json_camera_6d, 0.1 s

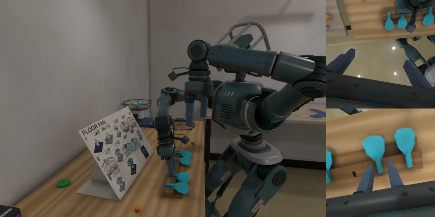R 39 260 832, 20 96 19, -17 23 -96, 30. L 110 30 634, 0 97 24, 51 -20 84, 110. Base. Camera 507, 0 -97 -23
{"right": {"position": [0.039, 0.260, 0.832], "rotation": [0.964, -0.161, -0.213, -0.174, 0.226, -0.959], "gripper": 0.030}, "left": {"position": [0.110, 0.030, 0.634], "rotation": [-0.860, -0.120, 0.496, 0.510, -0.203, 0.836], "gripper": 0.110}, "base": [0.000, 0.000, 0.000]}

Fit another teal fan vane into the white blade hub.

{"right": {"position": [0.040, 0.260, 0.835], "rotation": [0.962, -0.157, -0.222, -0.182, 0.235, -0.955], "gripper": 0.030}, "left": {"position": [0.110, 0.030, 0.634], "rotation": [-0.860, -0.120, 0.496, 0.510, -0.203, 0.836], "gripper": 0.110}, "base": [0.000, 0.000, 0.000]}
